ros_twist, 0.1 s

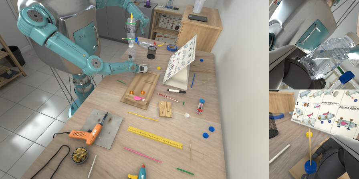R 460 214 773, -22 61 -76, 94 33 0, 29, tips 16 17 125, 15 77 125, 6 44 74. L 355 205 1088, 39 -92 8, 92 40 0, 21, tips 20 -29 123, 20 -66 125, 4 -63 124. Base. Camera 666 -668 1471, -19 67 -72, 94 34 7

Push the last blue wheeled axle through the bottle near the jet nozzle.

right_twist: {linear: {x: 0.000, y: 0.000, z: 0.000}, angular: {x: 0.00, y: 0.00, z: 0.00}}
right_gripper: {position: 0.021}
right_thumb: {thumb_x: 0.000, thumb_y: 0.000, thumb_z: 0.000}
right_index: {index_x: 0.000, index_y: 0.000, index_z: 0.000}
right_middle: {middle_x: 0.000, middle_y: 0.000, middle_z: 0.000}
left_twist: {linear: {x: 0.000, y: 0.000, z: 0.000}, angular: {x: 0.00, y: 0.00, z: 0.00}}
left_gripper: {position: 0.007}
left_thumb: {thumb_x: 0.000, thumb_y: 0.000, thumb_z: 0.000}
left_index: {index_x: 0.000, index_y: 0.000, index_z: 0.000}
left_middle: {middle_x: 0.000, middle_y: 0.000, middle_z: 0.000}
cmd_vel: {linear: {x: 0.000, y: 0.000}, angular: {z: 0.00}}
